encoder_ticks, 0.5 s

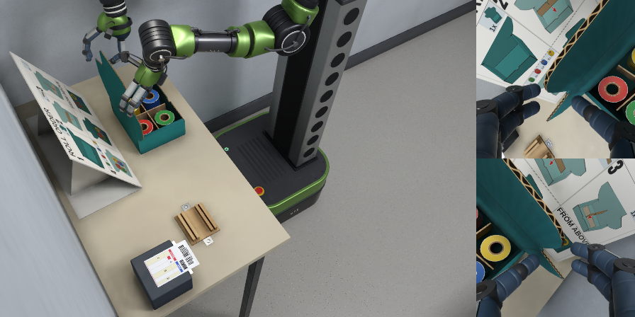R joints -9 16 91 22 -103 41, 633 -106 225, 56 1 -83, 70 -55 47, 36, tips 0 -27 145, 12 26 146, -12 26 147. L joints -9 16 91 21 -104 42, 631 105 226, 55 0 -83, -70 -55 -47, 36, tips 0 27 145, 12 -26 146, -12 -26 146. Torso joints 829. Base. Camera 879 905 1152, -35 -46 -82, -84 54 6
1947,2232,3079,2293,873,2513,36,0,-27,145,12,26,146,-12,26,147,1943,2234,3081,2288,866,2523,36,0,27,145,12,-26,146,-12,-26,146,829,0,0,2048

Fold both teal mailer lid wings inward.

1967,2141,3139,2435,1085,2795,36,0,-27,145,12,26,146,-12,26,147,1965,2155,3127,2424,1053,2762,36,0,27,145,12,-26,146,-12,-26,146,829,0,0,2048
